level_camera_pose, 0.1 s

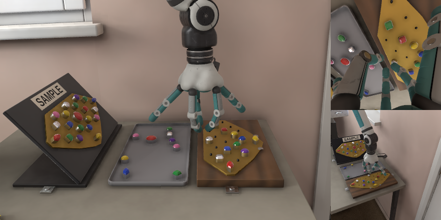R 72 298 788, 1 100 0, 15 0 -99, 24, tips 0 -20 146, 113 -37 129, 12 16 146, -12 16 146, -113 -36 129. Base. Camera 1100, -2 31 95, 100 5 0
R518575447501600500515500401024t500500500i500500500m500500500r500500500l500500500 B500500500

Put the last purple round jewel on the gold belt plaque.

R507576450500600500523500403024m500501500
